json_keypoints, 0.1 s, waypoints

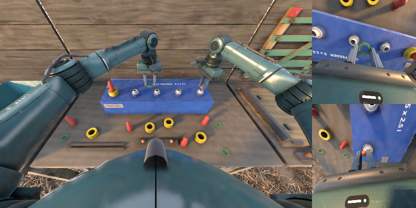R 565 -255 198, 0 1 -100, 96 27 0, 15. L 573 32 209, 0 1 -100, -1 100 1, 35. Base. Head 0 48. Camera 108 0 555, 67 0 -74, 0 -100 0
{"right": {"points": [565.2, -256.5, 318.1, 548.7, -259.9, 198.0, 582.1, -250.7, 198.2]}, "left": {"points": [573.8, 30.1, 329.5, 573.3, 59.2, 209.8, 573.7, 3.8, 209.2]}, "base": [0.0, 0.0, 0.000], "head": [-0.001, 0.835]}

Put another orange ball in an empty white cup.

{"right": {"points": [574.7, -267.6, 317.3, 559.6, -271.0, 197.3, 589.2, -262.8, 197.3]}, "left": {"points": [586.6, 11.5, 327.5, 586.9, 35.0, 207.5, 587.4, -11.6, 207.4]}, "base": [-0.7, 0.1, 0.000], "head": [0.000, 0.833]}
